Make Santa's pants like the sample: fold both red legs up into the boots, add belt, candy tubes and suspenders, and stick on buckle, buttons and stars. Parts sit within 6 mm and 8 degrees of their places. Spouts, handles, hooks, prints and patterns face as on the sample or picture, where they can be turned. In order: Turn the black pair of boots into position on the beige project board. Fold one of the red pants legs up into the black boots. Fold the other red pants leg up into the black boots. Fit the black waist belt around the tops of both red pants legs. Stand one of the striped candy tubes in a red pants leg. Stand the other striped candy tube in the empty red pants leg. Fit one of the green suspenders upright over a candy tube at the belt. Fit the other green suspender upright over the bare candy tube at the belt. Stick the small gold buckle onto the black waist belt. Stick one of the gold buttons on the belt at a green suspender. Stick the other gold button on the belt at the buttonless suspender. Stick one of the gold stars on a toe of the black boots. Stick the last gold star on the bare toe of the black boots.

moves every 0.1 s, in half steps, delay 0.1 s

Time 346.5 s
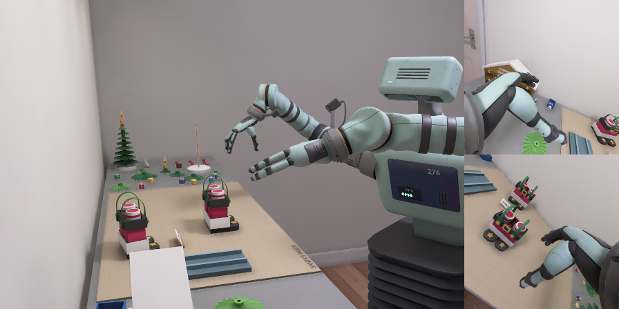C512 R507575639500600500403500476080t513492604i518587605m503587605e580572680 L518552473433546559566498575081t513520598i518401598m503401600e635540451

done
